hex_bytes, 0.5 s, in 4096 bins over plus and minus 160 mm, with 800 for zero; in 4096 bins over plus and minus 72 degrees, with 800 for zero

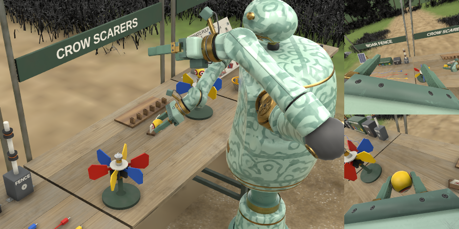R -66 1045 1679, -80 59 -12, -15 -1 99, 48. L -13 485 1130, -82 32 47, 57 42 71, 110. Base. Camera 1221, 0 51 86, 100 0 0

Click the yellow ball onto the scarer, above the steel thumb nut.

B442F28D3966801700A7E800800800800800800000800800800
